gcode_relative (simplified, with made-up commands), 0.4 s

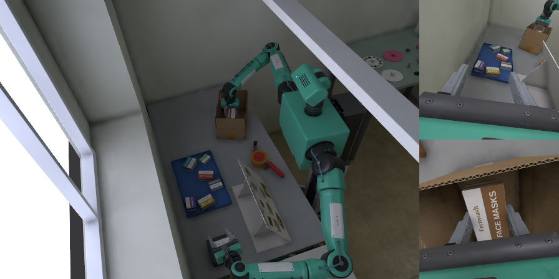R 345 -475 177, -1 0 -100, 95 -31 -1, 55. L 598 385 331, 21 -94 -26, -98 -21 -1, 70. Base. Camera 641 981 1635, -6 -66 -75, -98 19 -8

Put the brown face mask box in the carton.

T1 G91 G1 X2.1 Y4.1 Z-98.5 A0.0 B0.0 C0.0 S50.8
T2 G91 G1 X0.5 Y0.0 Z-0.3
